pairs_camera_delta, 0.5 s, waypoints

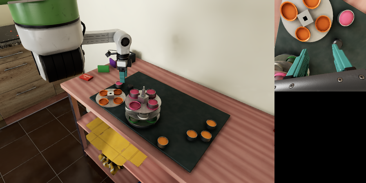R -79 -81 1016, -3 81 59, 12 -58 80, 56. Base. Camera 684, 2 -80 -59

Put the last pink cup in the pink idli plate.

position x=-42 y=+2 z=+125 rotation rx=+0.3 ry=-4.0 rz=-2.8 | base forward=+0 left=+0 turn_left=+0.0
